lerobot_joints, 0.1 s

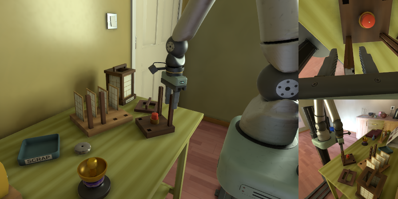R joints -11 14 -19 138 10 28 -71, 367 -38 131, 0 0 -100, 81 -58 0, 40. Torso joints 524. Base. Camera 122 605 442, 43 -81 -40, -87 -49 4
{"j1.pos": -10.8, "j2.pos": 14.3, "j3.pos": -18.8, "j4.pos": 138.5, "j5.pos": 10.0, "j6.pos": 28.2, "j7.pos": -70.6, "grip.pos": 36, "t1.pos": 524.2, "forward.pos": 0.0, "left.pos": 0.0, "turn_left.pos": 0.0}

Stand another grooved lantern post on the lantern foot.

{"j1.pos": -15.0, "j2.pos": 12.1, "j3.pos": -18.7, "j4.pos": 134.5, "j5.pos": 7.1, "j6.pos": 34.1, "j7.pos": -65.0, "grip.pos": 36, "t1.pos": 524.4, "forward.pos": 0.0, "left.pos": -0.2, "turn_left.pos": 0.0}
